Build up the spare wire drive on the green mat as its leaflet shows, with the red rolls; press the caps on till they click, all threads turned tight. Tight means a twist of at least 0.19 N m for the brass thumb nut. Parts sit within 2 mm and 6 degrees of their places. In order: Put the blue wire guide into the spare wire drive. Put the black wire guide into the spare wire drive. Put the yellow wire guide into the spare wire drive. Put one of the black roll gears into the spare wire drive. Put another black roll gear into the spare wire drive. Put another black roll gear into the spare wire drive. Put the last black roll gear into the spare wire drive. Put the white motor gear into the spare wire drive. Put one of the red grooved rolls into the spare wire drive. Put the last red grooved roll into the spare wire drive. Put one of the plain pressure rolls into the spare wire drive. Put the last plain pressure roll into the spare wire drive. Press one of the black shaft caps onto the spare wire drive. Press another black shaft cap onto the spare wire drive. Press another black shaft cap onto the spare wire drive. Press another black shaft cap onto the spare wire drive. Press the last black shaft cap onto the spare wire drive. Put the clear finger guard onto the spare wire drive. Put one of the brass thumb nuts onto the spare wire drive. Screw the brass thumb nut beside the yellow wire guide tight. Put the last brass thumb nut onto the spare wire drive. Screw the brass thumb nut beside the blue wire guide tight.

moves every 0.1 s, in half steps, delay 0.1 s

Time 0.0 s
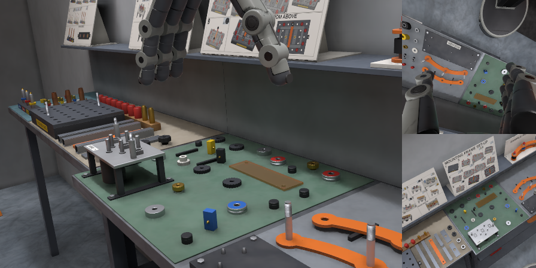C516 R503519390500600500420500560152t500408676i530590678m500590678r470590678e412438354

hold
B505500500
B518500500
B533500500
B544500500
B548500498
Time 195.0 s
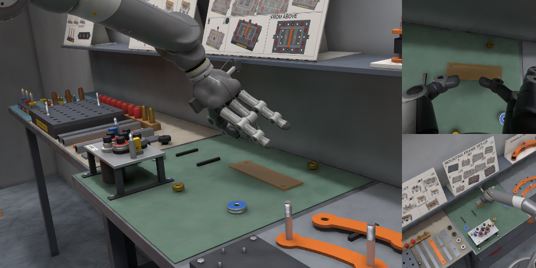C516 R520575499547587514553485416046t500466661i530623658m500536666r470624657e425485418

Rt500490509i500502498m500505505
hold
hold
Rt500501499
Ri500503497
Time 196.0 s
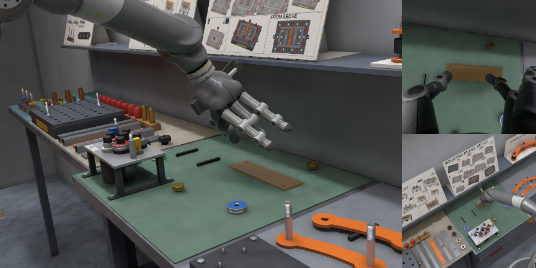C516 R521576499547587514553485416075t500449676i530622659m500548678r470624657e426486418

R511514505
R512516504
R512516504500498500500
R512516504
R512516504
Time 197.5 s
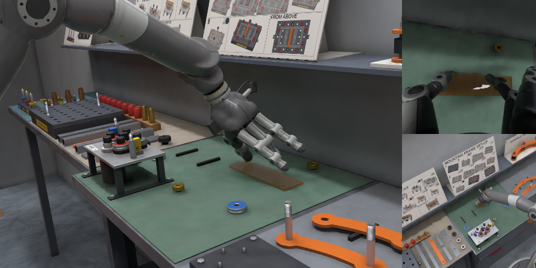C516 R528589502547587515553485417075t500449676i530622659m500548678r470624657e435493423

R500502500
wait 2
R495500496
R489500495
R479500492
R468500489
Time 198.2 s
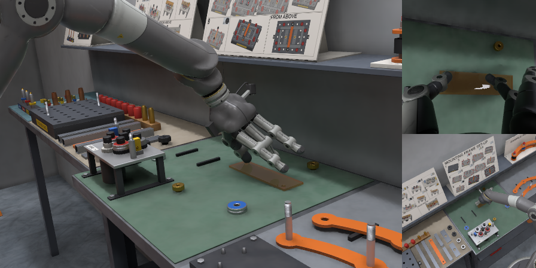C516 R527590501547587515553485417075t500450676i530622659m500548678r470624657e434492423

R461500486
R457500484
R456500483
R454500481e473480483
R453500483
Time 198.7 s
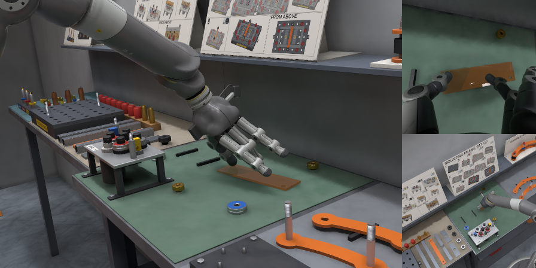C516 R517590497547587515553485417075t500450676i530622659m500548678r470624657e426486420

R456500483
R455500484t500499500
R455502484
R459502485
R465500487
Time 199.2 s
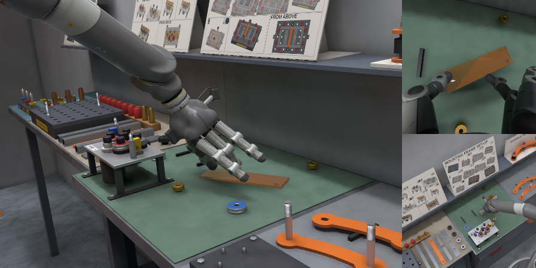C516 R504590493547587515553485416075t500450676i530622659m500548678r470624657e416481416

R475500490
R485500494
hold
hold
hold
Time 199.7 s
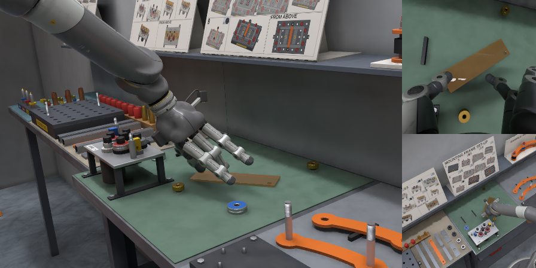C516 R498590490547587515553485417075t500450676i530622659m500548678r470624657e412479415

hold
hold
R500492500t500505495i500502498m500492490
R502482501499504502500m500490487
R504476501498510506500t500506493m500495493
R509478501497516510500t500505492m500498495
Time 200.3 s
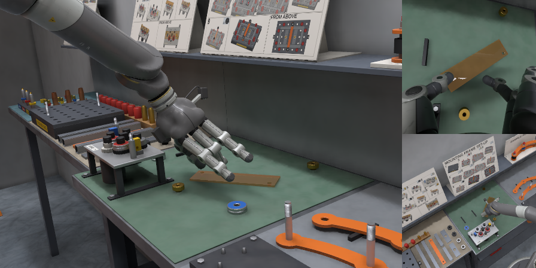C516 R499587490546588513551486415061t500454672i530622660m500539668r470624657e411479415

R512486501498524513500t500505493
R513494502497528515500t500503500m500496498r500499501
R513502502498530516500t500499501m500500499r500501500
R516504502500530517500t500500499m500499500
R514504501500530517500t500503500i500502499m500494498r500497502
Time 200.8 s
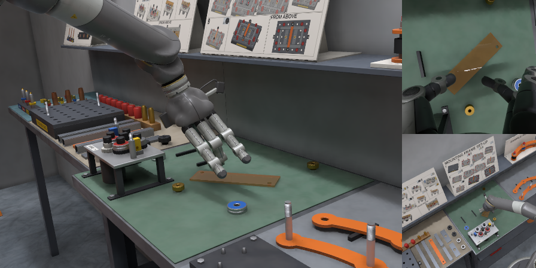C516 R502585490536593502531490405055t500459667i530621660m500537666r470625657e418482418

R514504501500530517500t500499499i500503497m500501500r500499500e543524516
R514504501501530516500t500500498i500503497m500502500r500502498e541524512
R516502499502532514500r500505496
R514500498504532515500
R513498499505530514500
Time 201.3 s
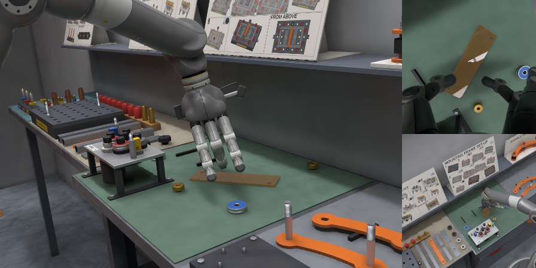C516 R505586490520598495503494400053t500461663i530624657m500538665r470623659e428488423

R516500499505530514500t500499500
R517504500505530514500
R519508501506530512500
R517510500508528513500
R513510499507524510500
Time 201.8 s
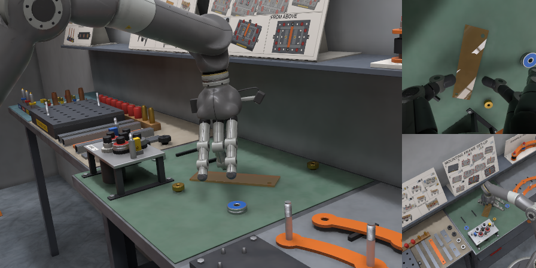C516 R510587490506600497474498403054t500460663i530624657m500538665r470625657e436494426

R513510499506518509500
R507510500504512505500
R506508499503508502500
R501504498
hold
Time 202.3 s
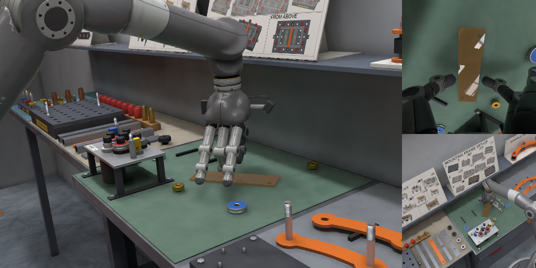C516 R512589490500600500461500408054t500460663i530624657m500538665r470625657e440498426

R500500500500500500500
hold
hold
R500508500
R500516500
R500526500
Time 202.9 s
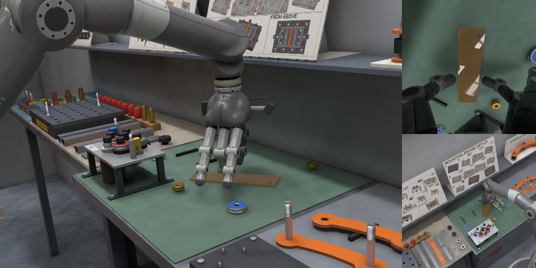C516 R512591490500600501461500408054t500460663i530624657m500538665r470625657e440498426

R500532500
R498528499
R498518499e506504495
hold
hold
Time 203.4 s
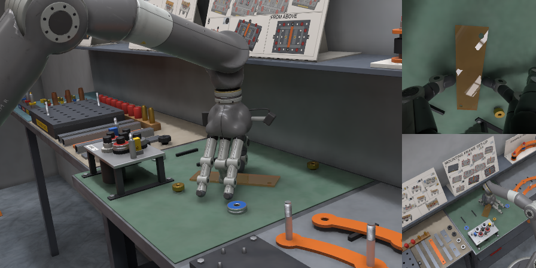C516 R512596490500600501461501408054t500460663i530624657m500537665r470625657e442499426

Rt500502498m500496495
Rt500505495m500495495
hold
Rm500501500
Rt500501501m500499500
